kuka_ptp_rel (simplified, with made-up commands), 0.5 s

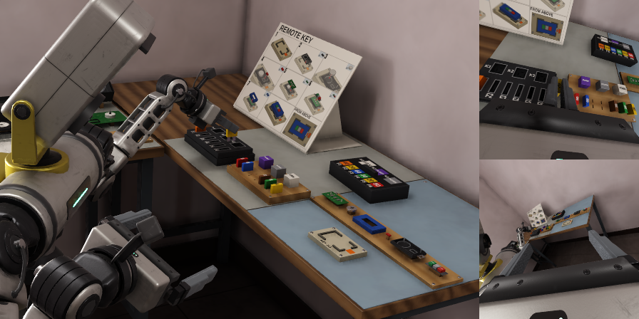R joints 26 48 36 121 -57 89 7, 327 -263 289, 38 91 -15, 83 -41 -37, 110. L joints -20 48 76 98 -128 78 -7, 272 729 104, 66 49 -57, 59 -80 0, 7. Torso joints 220. Base. Camera 502 -1175 792, -10 92 -37, 99 13 7

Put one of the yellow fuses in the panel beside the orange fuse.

L: PTP_REL {A1 -2.22, A2 6.78, A3 10.99, A4 -22.77, A5 6.22, A6 -1.55, A7 -19.20}
L: GRIP(0.0)
